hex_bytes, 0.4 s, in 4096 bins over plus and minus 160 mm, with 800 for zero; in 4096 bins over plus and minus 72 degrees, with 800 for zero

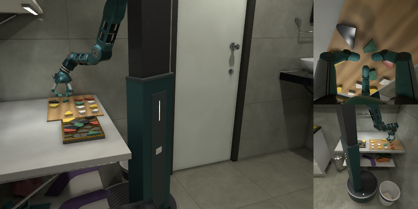R -569 422 1534, 1 100 -1, 90 0 44, 32, tips 0 -24 136, 21 12 137, -21 12 136. Base. Camera 470, 0 29 96, 100 -1 0

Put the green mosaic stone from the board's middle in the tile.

9028208A37FF80681AC8D800800800800800800800800800800800800
